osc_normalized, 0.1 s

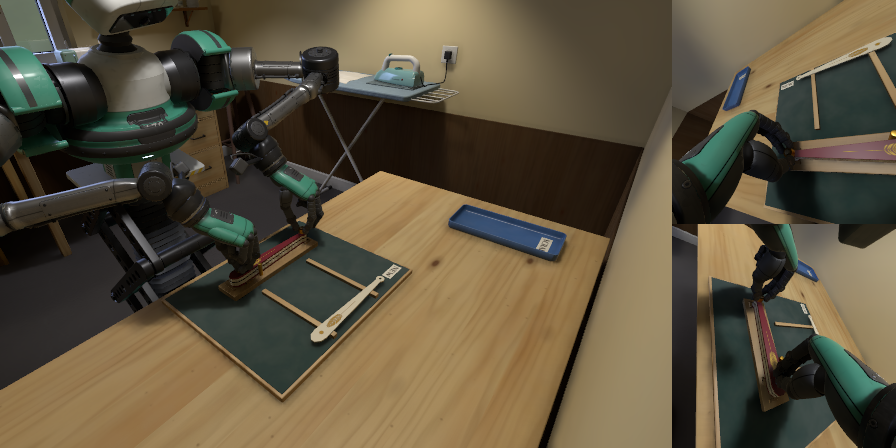R 470 -64 61, 0 0 -100, 65 76 0, 0, tips 15 42 124, 24 49 125, 6 50 125, -10 43 56, -22 42 51. L 470 108 65, 0 -1 -100, -90 -43 0, 9, tips 16 -35 124, 24 -59 125, 6 -58 125, -10 -43 56, -22 -41 51. Base. Camera 981 -398 508, -54 66 -52, 78 63 -1

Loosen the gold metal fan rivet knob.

[0.000, 0.000, 0.000, 0.000, 0.000, 0.000, 1.00, 0.000, 0.000, 0.000, 0.000, 0.000, 0.000, 0.000, 0.000, 0.000, 0.000, 0.000, 0.000, 0.000, 0.000, 0.000, 0.004, -0.002, -0.001, 0.003, -0.001, 0.308, 1.00, -0.002, 0.007, 0.007, 0.000, 0.000, 0.000, 0.000, 0.000, 0.000, 0.000, 0.000, 0.000, 0.000, 0.000, 0.000, 0.000, 0.000, 0.000]
